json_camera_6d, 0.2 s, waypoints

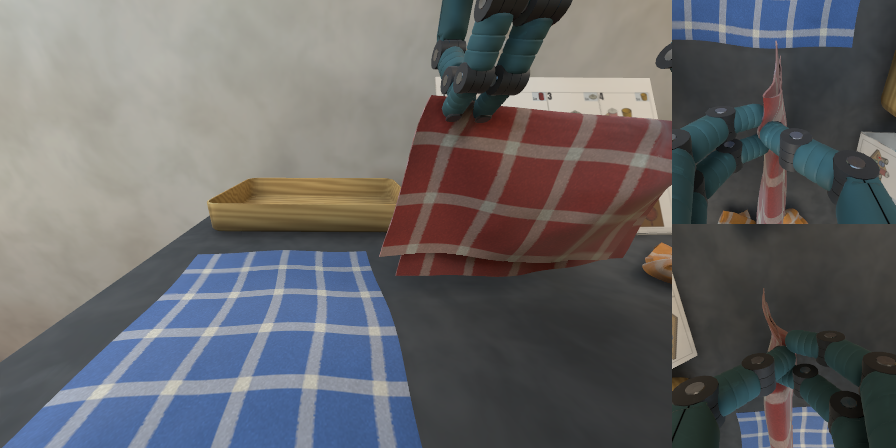R 285 -89 162, 1 92 39, 0 39 -92, 0, tips 0 -1 140, 12 9 143, -12 -5 144. L 95 -96 174, 0 92 39, -1 -39 92, 0, tips 0 -7 140, 12 -20 145, -12 -17 145. Base. Head 0 23. Camera 974, 0 -92 -39
{"right": {"position": [0.285, -0.089, 0.162], "rotation": [1.000, -0.006, -0.003, 0.000, 0.392, -0.920], "gripper": 0.000, "thumb": [0.000, -0.001, 0.140], "index": [0.012, 0.009, 0.143], "middle": [-0.012, -0.005, 0.144]}, "left": {"position": [0.095, -0.096, 0.174], "rotation": [-1.000, 0.004, -0.012, -0.013, -0.394, 0.919], "gripper": 0.000, "thumb": [0.000, -0.007, 0.140], "index": [0.012, -0.020, 0.145], "middle": [-0.012, -0.017, 0.145]}, "base": [0.000, 0.000, 0.000], "head": [0.000, 0.399]}

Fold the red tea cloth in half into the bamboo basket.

{"right": {"position": [0.273, -0.093, 0.165], "rotation": [1.000, -0.006, -0.002, 0.000, 0.392, -0.920], "gripper": 0.000, "thumb": [0.000, 0.013, 0.131], "index": [0.012, 0.001, 0.139], "middle": [-0.012, -0.020, 0.134]}, "left": {"position": [0.083, -0.100, 0.177], "rotation": [-1.000, 0.004, -0.011, -0.012, -0.393, 0.919], "gripper": 0.000, "thumb": [0.000, -0.023, 0.129], "index": [0.012, -0.006, 0.139], "middle": [-0.012, 0.002, 0.138]}, "base": [0.000, 0.000, 0.000], "head": [0.000, 0.400]}
